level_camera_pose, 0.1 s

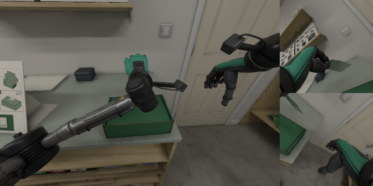R 260 204 297, 1 100 0, 2 0 100, 83, tips 15 -2 125, 21 95 125, 4 96 125, -12 96 122, -27 97 106. L 0 175 407, -8 62 78, 6 78 -62, 0, tips 15 -41 124, 21 -52 125, 4 -53 125, -12 -48 121, -28 -51 109. Base. Head 0 24. Camera 1261, 0 57 82, 100 0 0
R565551324501600500502500600083t500500500i500500500m500500500r500500500l500500500 L500544352492562578506578438000t500500500i500500500m500500500r500500500l500500500 B500500500 E500500

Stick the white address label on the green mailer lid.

R565551324501600500502500600082l500501499 L500544351492562578506579438000t501491497i499507497m500504498 B483466538
